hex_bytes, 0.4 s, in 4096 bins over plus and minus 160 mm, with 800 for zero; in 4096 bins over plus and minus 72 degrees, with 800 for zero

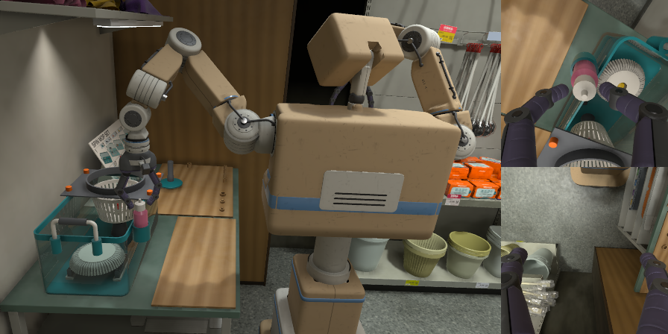R 379 238 1276, 0 100 0, -100 0 -5, 126, tips 0 -74 146, 0 74 147. L -262 458 855, 1 100 0, -85 1 -53, 34, tips 0 25 146, 0 -26 146. Base. Camera 711, 3 37 93, 100 -7 0

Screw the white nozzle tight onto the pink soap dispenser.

800800800800800800000800800800800800800800800800800800800ED98007A280080083C806800800800
